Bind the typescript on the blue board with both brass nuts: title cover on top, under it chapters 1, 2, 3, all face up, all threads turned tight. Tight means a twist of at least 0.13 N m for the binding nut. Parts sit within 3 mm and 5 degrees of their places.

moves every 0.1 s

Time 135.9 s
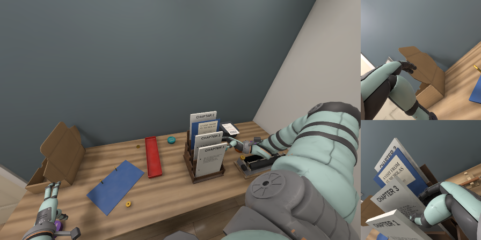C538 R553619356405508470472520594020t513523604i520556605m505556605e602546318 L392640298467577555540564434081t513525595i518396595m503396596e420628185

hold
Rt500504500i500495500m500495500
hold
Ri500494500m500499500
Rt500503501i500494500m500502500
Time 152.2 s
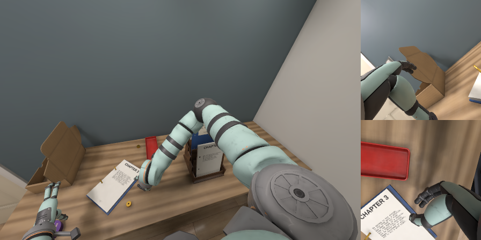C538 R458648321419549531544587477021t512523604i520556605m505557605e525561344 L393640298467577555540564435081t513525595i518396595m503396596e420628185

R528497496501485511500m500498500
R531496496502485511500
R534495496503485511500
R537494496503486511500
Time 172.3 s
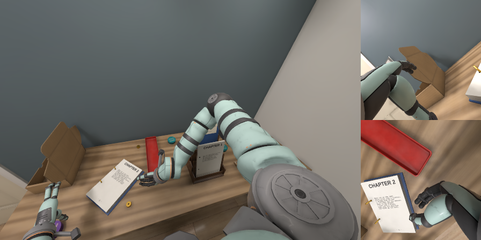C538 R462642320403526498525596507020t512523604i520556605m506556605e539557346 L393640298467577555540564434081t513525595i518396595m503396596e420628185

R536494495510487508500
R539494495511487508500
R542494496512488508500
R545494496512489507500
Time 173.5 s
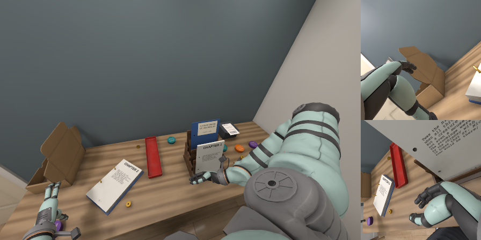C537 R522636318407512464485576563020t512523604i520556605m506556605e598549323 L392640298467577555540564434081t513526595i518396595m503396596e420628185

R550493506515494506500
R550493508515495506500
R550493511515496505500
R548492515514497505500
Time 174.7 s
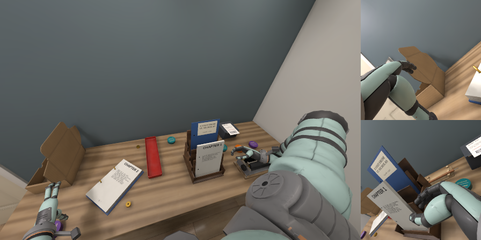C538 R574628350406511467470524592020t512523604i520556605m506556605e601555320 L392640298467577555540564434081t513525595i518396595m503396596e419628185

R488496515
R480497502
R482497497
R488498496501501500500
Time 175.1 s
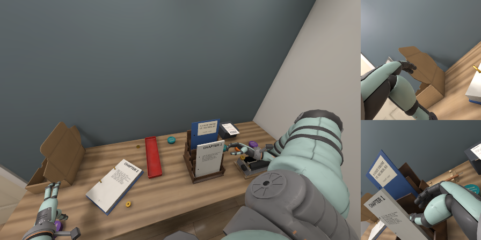C538 R568627354405509470472521594020t512523604i520556605m506556605e600554321 L392640298467577555540564434081t513525595i518396595m503396596e420628185

R494499498
R498499499
hold
hold
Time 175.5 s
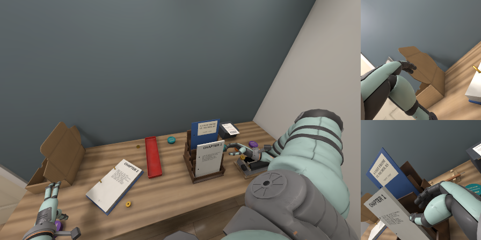C538 R567627353405509470473520594020t512523604i520556605m506556605e600554321 L392640298467577555540564434081t513526595i518396595m503396596e420628185

hold
hold
R499498498
hold
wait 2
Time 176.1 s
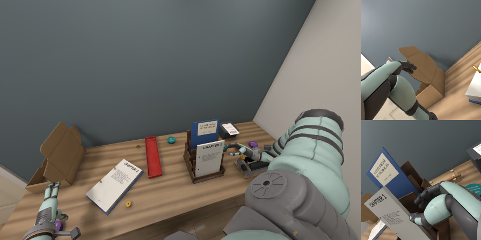C538 R567627353405509470473520594020t512523604i520556605m506556605e600554321 L392640298467577555540564434081t513526595i518396595m503396596e420628185

R496498498
R492498497
R488498495
R486498494
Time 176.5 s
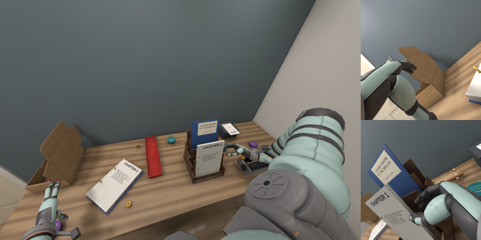C538 R563627352405509470473520594020t512523604i520556605m506556605e600553321 L392640298467577555540564434081t513526595i518396595m503396596e420628185

R486498495
R488498495
R491498494499500500500
R492498493
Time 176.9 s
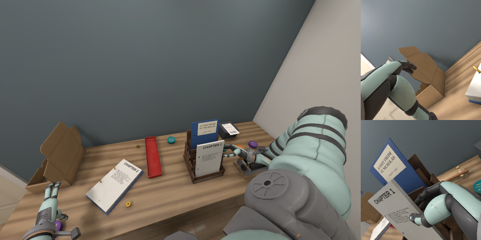C537 R558627350405509471473521594019t512523604i520556605m506555605e600552321 L392640298467577555540564434081t513526595i518396595m503396596e419628185

R492497493
R493497493
R494497493m500501500
R495498494
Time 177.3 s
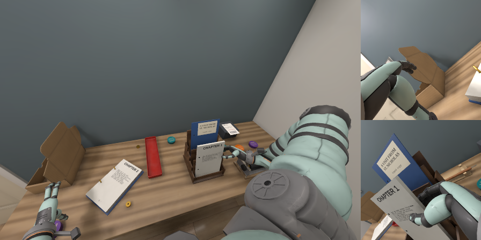C538 R556626347405509471473521594020t512523604i520556605m506556605e601550320 L392640298467577555540564434081t513525595i518396595m503396596e420628185

hold
hold
hold
hold
Rt500503500i500497500m500497500
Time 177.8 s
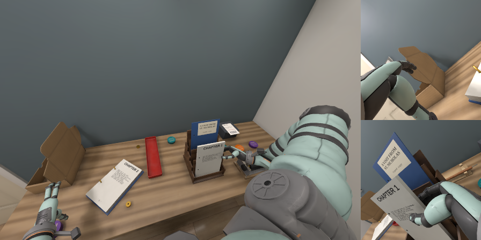C538 R556627347405509470473521594020t512523604i520556605m506556605e601550320 L392640298467577555540564434081t513526595i518396595m503396596e420628185

Rt500505500i500495500m500495500
Ri500495500m500495500
Rt500505500i500495500m500494500
Rt500504500i500495500m500494500
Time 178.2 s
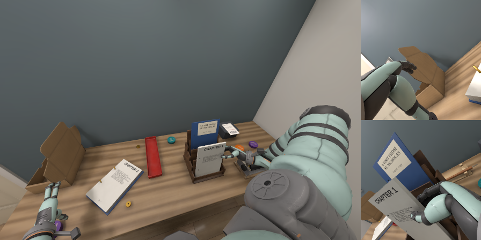C538 R556627347405509470473521594011t513528604i520551605m506551606e601550321 L392640298467577555540564434081t513525595i518396595m503396596e420628185

Rt500504500i500495500m500494500
Rt500504500i500494500m500494500
Rt500500499i500494500m500499499
Rt501509497i499496498m499495497
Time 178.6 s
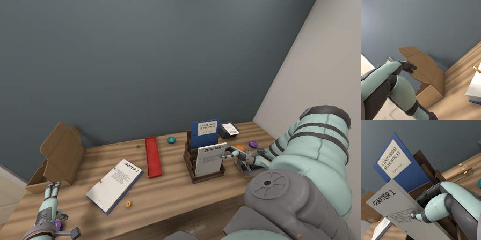C538 R556627347405509470473521594005t512529605i520546606m506547607e601550320 L392640298467577555540564434081t513525595i518396595m503396596e420628185

Rt503524490i497490495m499489493
Rt505536480i496485491m498483490
Rt506537477i496483490m498482489
R499498499i496482490m497481489
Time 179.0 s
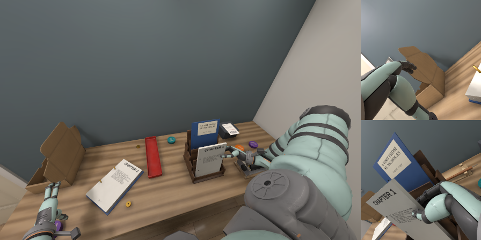C538 R556627347405509470473521594002t512532604i519546605m506547605e601550321 L392640298467577555540564434081t513526595i518396595m503396596e420628185

R498496498501500499500t506535478
R497493498501499498500
R494487499501499496500
R491482500502498494500
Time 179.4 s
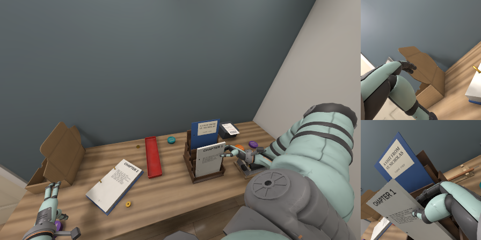C538 R554624347405512470473521594001t512532604i521545605m506547605e601547319 L392640298467577555540564434081t513525595i518396595m503396596e419628185

R489476500503498493500
R489470501503498493500
R489466502502498494500
R489463504501499494500
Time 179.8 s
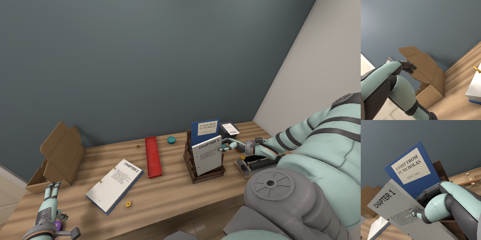C538 R549613348408524468472521594001t512532604i521545605m506547605e604535310 L392640298467577555540564434081t513526595i518396595m503396596e420628185

R491460505501499495500
R493458505501499497500e505480473
R494458506501499499500
R495461506501500500500
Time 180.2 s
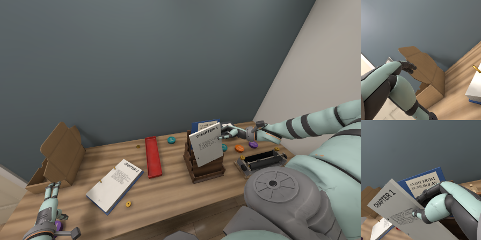C537 R546596351410530467472521594001t512532604i521545605m506547605e606525299 L392640298467577555540564434081t513525595i518396595m503396596e420628185

R497470504500500500500
R498479502500500500500
R499489500
R499495499
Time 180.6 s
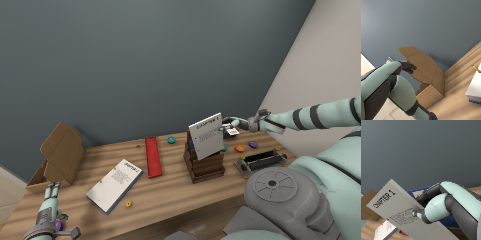C537 R545588353411531467473521594001t512532604i521545605m506547605e606521294 L392640298467577555540564434081t513525595i518396595m503396596e420628185

hold
hold
R499494497
R497492495498500501500
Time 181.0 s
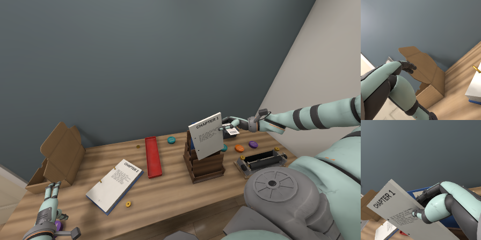C538 R545587353410530467473521594001t512532604i521545605m506547605e606521294 L392640298467577555540564434081t513525595i518396595m503396596e420628185

R491498489493500501500t507535478i495481490
R484507482489500502500
R478518477485501503500
R474526475482501503500
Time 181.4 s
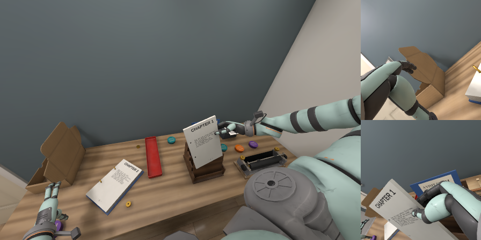C537 R540589347410524464473532591002t512532604i519546605m506547605e605521296 L392640298467577555540564434081t513525595i518396595m503396596e420628185

R471529476482502503500
R469528478482502503500
R466527479482502503500
R464525481482503503500
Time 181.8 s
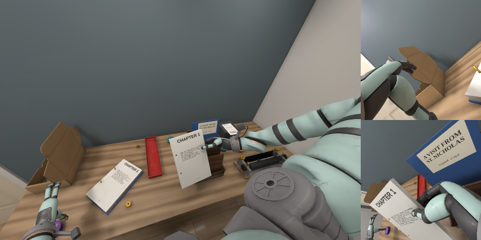C538 R525603337408508462473557578002t513532604i519546605m506546605e604529306 L392640298467577555540564434081t513526595i518396595m503396596e420628185

R462524484482504503500
R460522485482505503500
R458521488482506503500
R457519490483507502500
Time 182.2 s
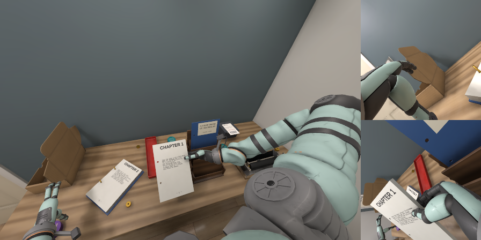C538 R510612331405495468474573563002t513532604i519546605m506546605e599544320 L392640298467577555540564434081t513525595i518396595m503396596e420628185

R456517491483508502500e475536530
R455515493484509502500e472534529
R454513496484510501500e468532527
R455512497484510500500e463528525
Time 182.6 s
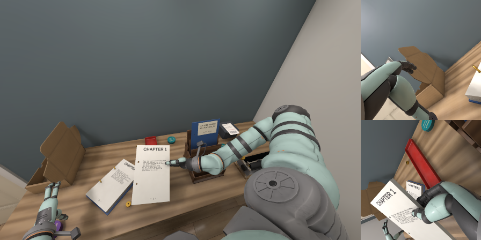C538 R487621328403484484479588543002t513532604i519546605m506546605e587559333 L393640298467577555540564434081t513525595i518396595m503396596e420628185

R457510497485511499500
R458508498486512499500
R460506499486513499500
R462506499486513498500
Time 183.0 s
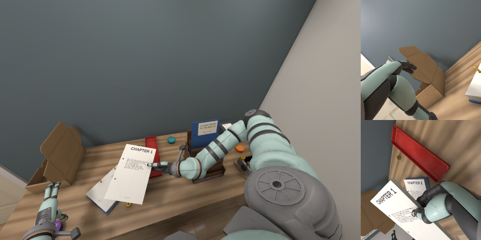C538 R469625328401484504486596526002t513532604i519546605m506547605e570569341 L393640298467577555540564434081t513526595i518396595m503396596e420628185

R464505497486513497500
R466504497486514497500
R469503496487514497500
R471503495487513496500
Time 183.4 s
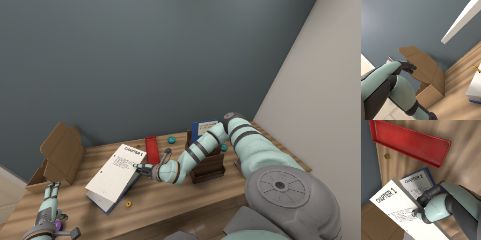C538 R454628328404492526493600507002t513532604i519546605m506547605e552575344 L393640298467577555540564434081t513526595i518396595m503396596e420628185

R474502495487512496500
R477504494488512497500
R483508495491509498500
R490512497494506498500
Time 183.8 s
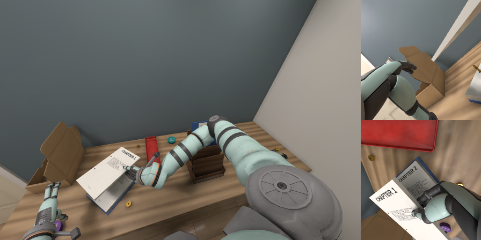C538 R444632327409502542498600491002t513532604i519546605m506546605e539579343 L393640298467577555540564434081t513525595i518396595m503396596e420628185

R497516498497503499500
R500517499
R501513499
R501509499
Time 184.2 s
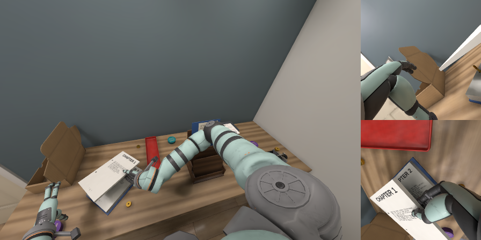C538 R442639326411505545499599488002t513532604i519546605m506546605e537584341 L393640298467577555540564434081t513526595i518396595m503396596e420628185

hold
hold
R501498499
Rt505535479
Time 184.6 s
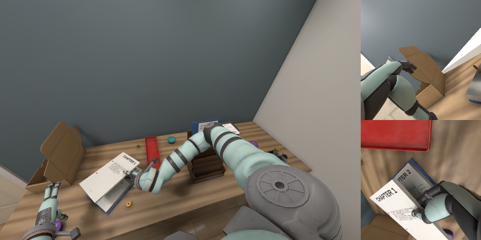C538 R442640326411505545499599488002t513532604i519546605m506546605e537585341 L393640298467577555540564434081t513525595i518396595m503396596e420628185

hold
hold
R501498500
hold
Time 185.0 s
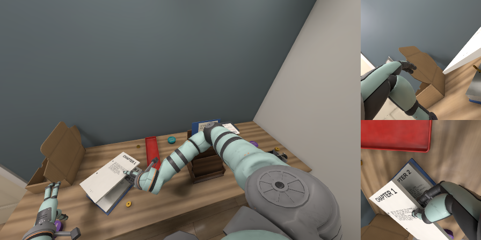C538 R443640326411505545500599488002t512532604i519546605m506546605e537585341 L393640298467577555540564434081t513525595i518396595m503396596e420628185

hold
R502504500500498500500
R503510501501495499500
R502512502501494498500
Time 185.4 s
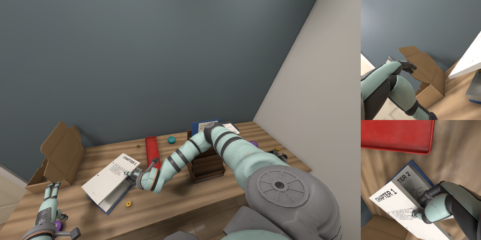C538 R443644327409506540501599489002t512532604i519546605m506546605e538585341 L393640298467577555540564434081t513525595i518396595m503396596e420628185

R502511502500495498500
R501506500500497499500
hold
R501498499500500500500
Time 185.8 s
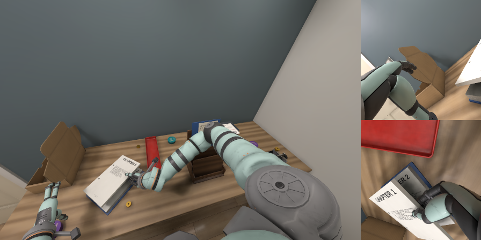C538 R443647327407507537504599489002t512532604i519545605m506546605e538585341 L393640298467577555540564434081t513526595i518396595m503396596e420628185

hold
hold
R500499499
R500500499499500501500
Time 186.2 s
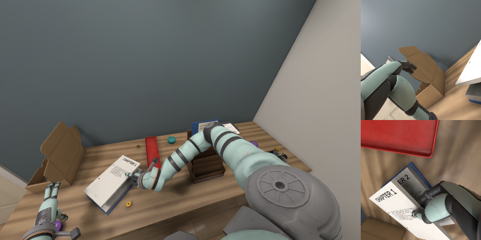C538 R443647327407508537504599489002t512532604i519545605m506546605e537585341 L393640298467577555540564434081t513525595i518396595m503396596e420628185

R500502499
R501503499499500501500
R501504499
R501504499
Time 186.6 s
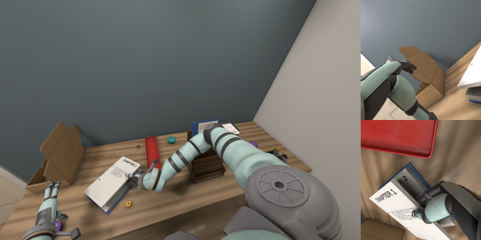C538 R443649327407508537503599487002t512532604i519545605m506546605e538586340 L393640298467577555540564434081t513525595i518396595m503396596e420628185

R500503499
R500502499
hold
hold
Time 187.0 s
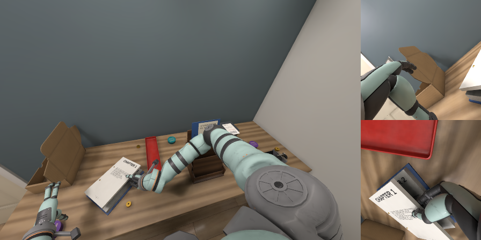C538 R443650327407508537503599487002t512532604i519545605m506546605e537587340 L393640298467577555540564434081t513525595i518396595m503396596e420628185

hold
R500498499500500498500t503520492i499490496m499490495
R500498499499500494500t501500500i500499500m500499500
R499497500498499489500t500499500i500501500m500501500
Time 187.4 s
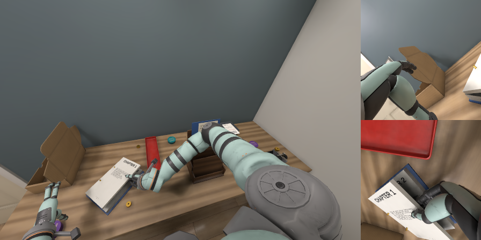C538 R443651327408514536510599486004t512530605i519546605m506547606e535585340 L393640298467577555540564434081t513526595i518396595m503396596e420628185

R499497500497499485500t500499500i500502500m500502500
R499498499497499483500t500499499i499502499m500502499
R500500498496499482500t500498499i499502499m500502499
R502501497496499482500t500493500i500508500m500508500e467467498
